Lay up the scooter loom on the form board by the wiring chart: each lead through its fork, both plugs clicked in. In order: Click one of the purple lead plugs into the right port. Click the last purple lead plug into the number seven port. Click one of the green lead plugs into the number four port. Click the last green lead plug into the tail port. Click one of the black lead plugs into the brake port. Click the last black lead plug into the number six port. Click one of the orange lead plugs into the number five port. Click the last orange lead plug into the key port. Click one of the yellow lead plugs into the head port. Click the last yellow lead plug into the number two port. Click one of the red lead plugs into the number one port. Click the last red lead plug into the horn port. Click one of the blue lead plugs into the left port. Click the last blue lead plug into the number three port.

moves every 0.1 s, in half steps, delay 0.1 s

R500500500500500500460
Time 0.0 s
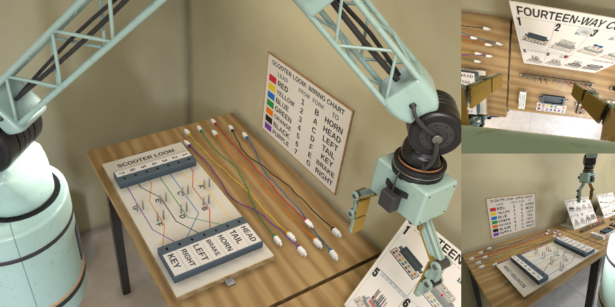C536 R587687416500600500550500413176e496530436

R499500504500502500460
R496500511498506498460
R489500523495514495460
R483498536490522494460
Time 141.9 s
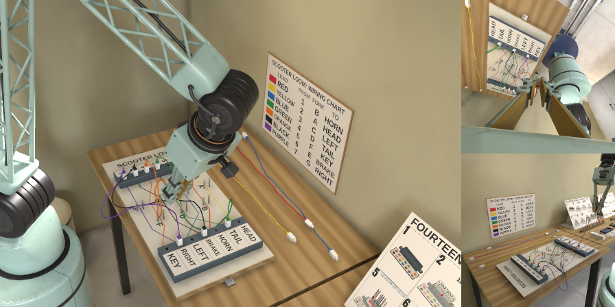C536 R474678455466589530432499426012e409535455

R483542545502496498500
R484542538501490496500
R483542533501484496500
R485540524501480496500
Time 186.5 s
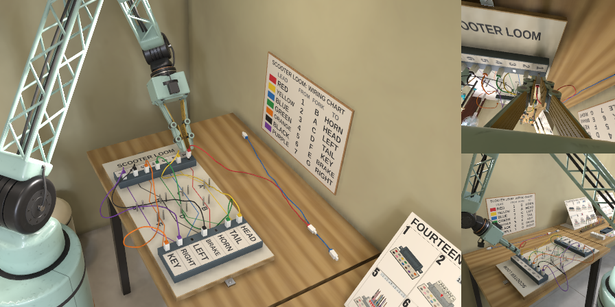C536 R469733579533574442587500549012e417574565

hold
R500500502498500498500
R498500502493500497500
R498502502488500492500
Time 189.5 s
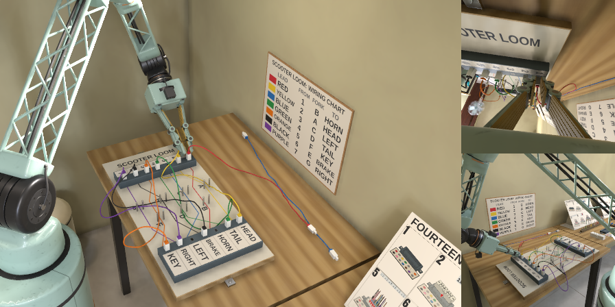C536 R469737580539561431587500549012e416586578

hold
hold
R500502500
R499496504
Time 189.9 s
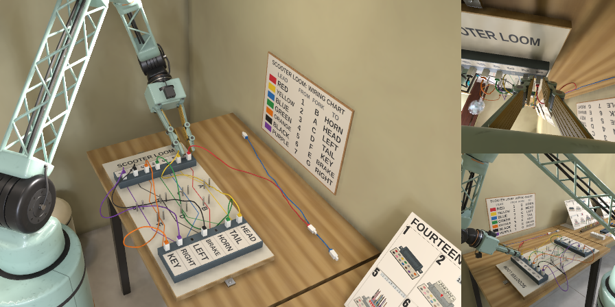C536 R469737580539561431587500549024e416586578

R494484511
R489468517
R486450519
R490446519503504495500
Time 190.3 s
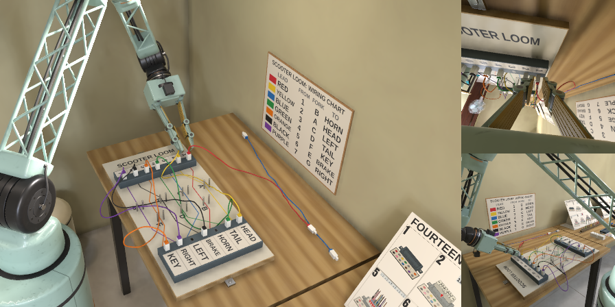C536 R468733582539561431587500550024e414584577

R494450511508512488500
R502450502510522481500
R510432492513530477500
R526428478518538471500
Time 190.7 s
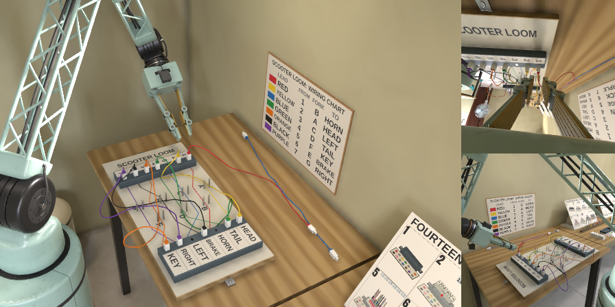C536 R467722584538562431590491542024e412578572

R551436460521542465500
R571460443520544463500
R584486434519542463500
R589502431517540464500
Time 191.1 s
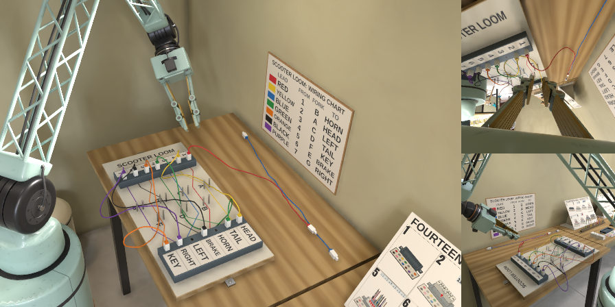C536 R476709577533564431593465511024e417570560

R591506431515538464500
R591506431517538464500
R591506429516538462500
R591506429518538461500
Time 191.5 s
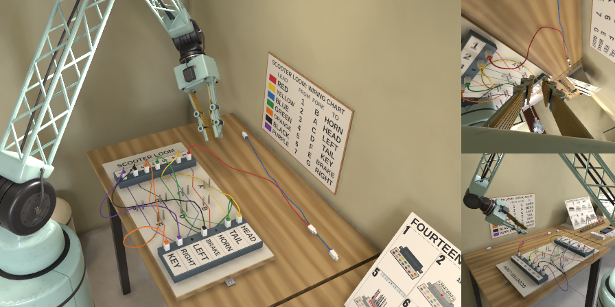C536 R495710563528566430580443479024e430569552

R591508431518536461500
R591508431518536459500
R589508431517536457500
R589508431519538457500
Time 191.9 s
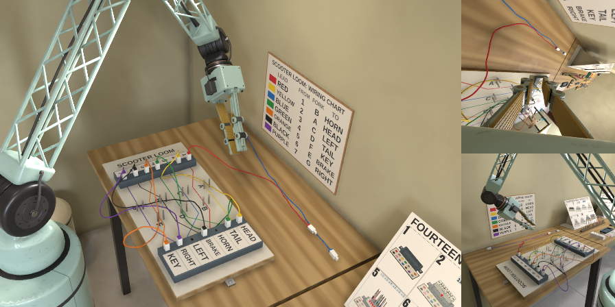C536 R514711548525568431551430450024e442568543

R591506429519538457500
R591508429519538457500
R591506431521538454500
R591508431523538454500
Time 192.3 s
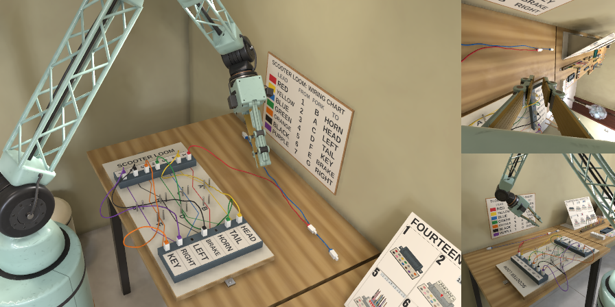C536 R533713533525570433512429431024e453569534

R591508431523538454500
R592516433524542452500
R588528436528546449500
R575544442529548446503
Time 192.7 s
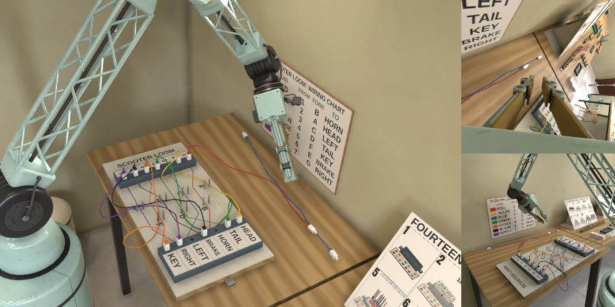C536 R552715518526572436467445423024e462570524

R558560455530546448500
R543570470528542451500
R527572482524534460500
R512568491521528467500
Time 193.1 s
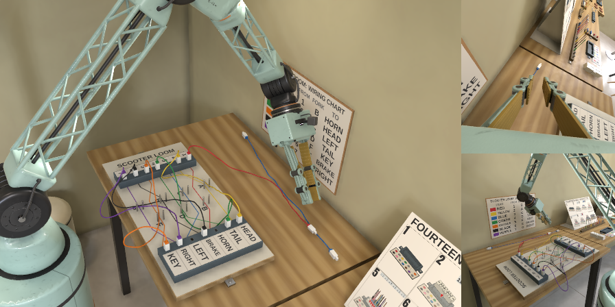C536 R566726508530575441427479435027e472574519

R505550497516518478500
R500530500510510488500
R498514502
R498508502502500498500
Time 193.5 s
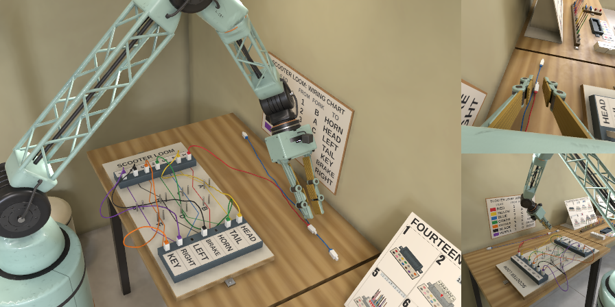C536 R567736507534575444415499447027e477578519

hold
hold
R500504500498500498500
R500510500495500497500
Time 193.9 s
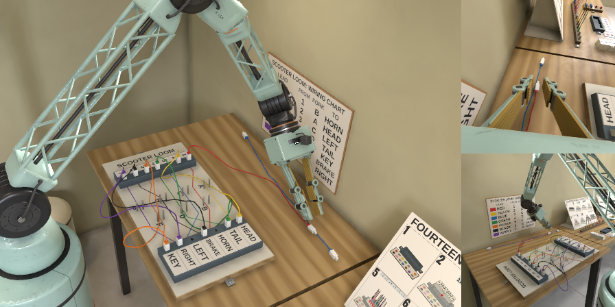C536 R567737507535575444415500447027e477579519

R500520502489502494500
R500522502484504491500
R501522504486504491500
R500518502488502492500
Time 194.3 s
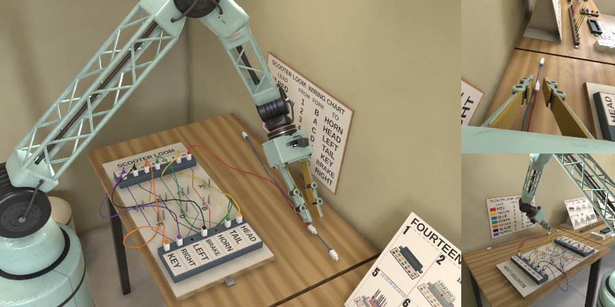C536 R567741507536570439414500449027e479584524

R498520500
R500528500
R500524498
R500520500500500500500
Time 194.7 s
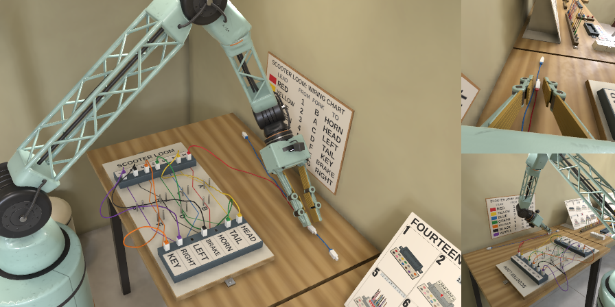C536 R567745507538566435414500450027e482589529

R498510500
R500504502
hold
R500500500500500500473
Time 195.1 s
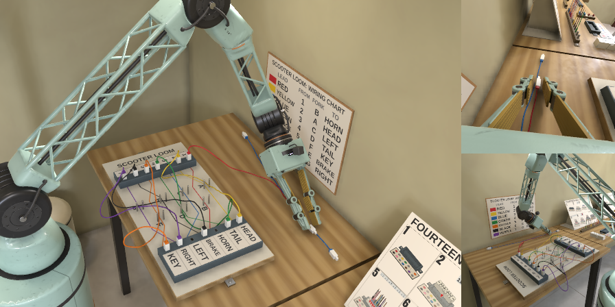C536 R567748508538565435414500450027e484591530

hold
hold
hold
hold
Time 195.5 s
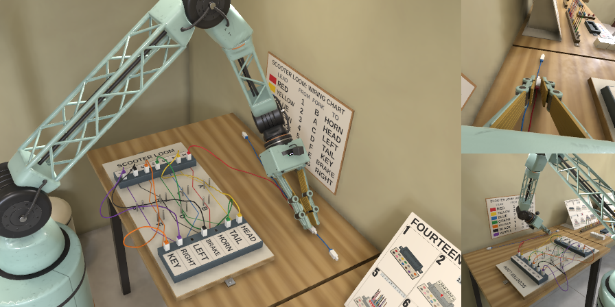C536 R567748508538565435414500450012e484591530

hold
R500498500
R500488500502500502500
R500474500505500505500
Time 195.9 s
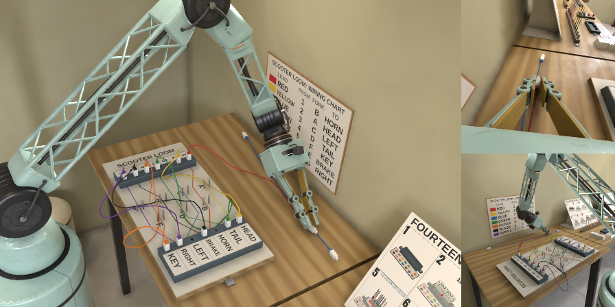C536 R567748508538566435414500450012e484591530

R500456498508498510500
R501440494511498514500
R500418492516498517500
R500406490521498520500
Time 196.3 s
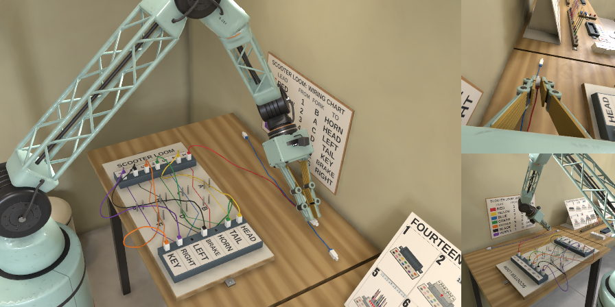C536 R567737507534572439415497448012e479583524

R499396488522498524500
R500392484522498524500
R498390482522498524500
R491392479524496523500
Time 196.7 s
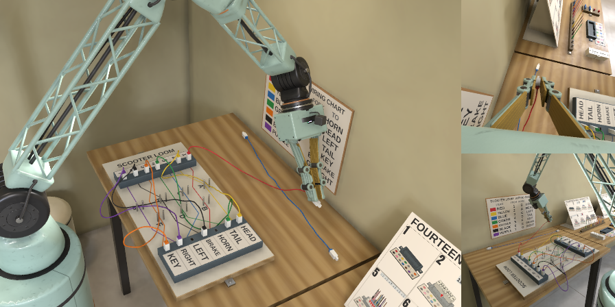C536 R567715504523585452417492445012e468567508

R483396477524496525500
R476398475526496525500
R465402473526496525500
R456406467526494523500
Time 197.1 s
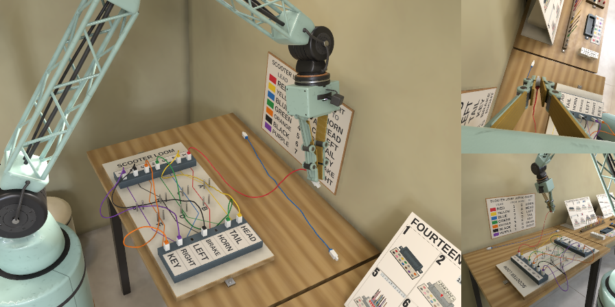C536 R563693499511594469421489440012e458557493

R445414465526494523500
R436418461526496525500
R428428461526496525500
R421436458526494525500
